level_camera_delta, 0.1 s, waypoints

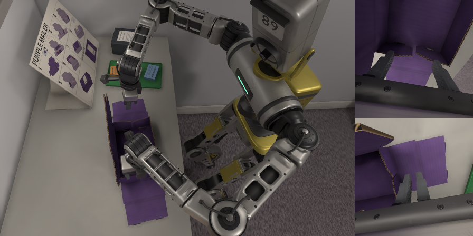R -132 796 570, -12 99 -3, -24 0 97, 11. L -60 814 296, -1 100 1, 97 1 22, 77. Base. Camera 892, 7 84 54, 100 -8 0

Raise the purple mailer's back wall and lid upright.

R486537581502501490495 L500518499499499499497 B500500500
